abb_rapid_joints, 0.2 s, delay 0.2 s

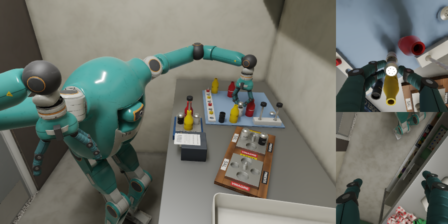R joints 116 126 -59 130 127 -108 -22, 271 -387 286, 0 0 -100, 50 87 0, 126, tips 0 -75 146, 12 74 147, -12 74 147. L joints 61 94 -36 85 -85 90 1, 481 519 95, 0 0 -100, 99 -16 0, 23, tips 0 21 145, 12 -20 146, -12 -20 146. Torso joints 408. Base. Camera 726 -614 707, -46 72 -53, 84 54 0
T_ROB_R: MoveAbsJ [116.3,125.7,-58.6,129.5,126.7,-107.6,-21.7], vmax, fine, tool0;
T_ROB_R: g_MoveTo 126.1;
T_ROB_R: Set_thumb [0.0,-74.9,145.6];
T_ROB_R: Set_index [11.5,73.6,146.7];
T_ROB_R: Set_middle [-11.5,73.6,146.7];
T_ROB_L: MoveAbsJ [60.9,94.2,-35.5,85.4,-84.9,89.7,1.2], vmax, fine, tool0;
T_ROB_L: g_MoveTo 23.4;
T_ROB_L: Set_thumb [0.0,20.8,145.1];
T_ROB_L: Set_index [11.5,-19.5,146.2];
T_ROB_L: Set_middle [-11.5,-19.8,146.0];
Set_torso [407.9];
Set_base [0.0,0.0,0.0];

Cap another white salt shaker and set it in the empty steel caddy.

T_ROB_L: MoveAbsJ [59.9,94.1,-35.9,85.1,-85.7,88.3,0.6], vmax, fine, tool0;
T_ROB_L: g_MoveTo 8.8;
T_ROB_L: Set_thumb [0.0,10.1,140.7];
T_ROB_L: Set_index [11.5,-10.4,143.6];
T_ROB_L: Set_middle [-11.5,-11.5,143.3];
Set_base [0.0,0.2,0.0];
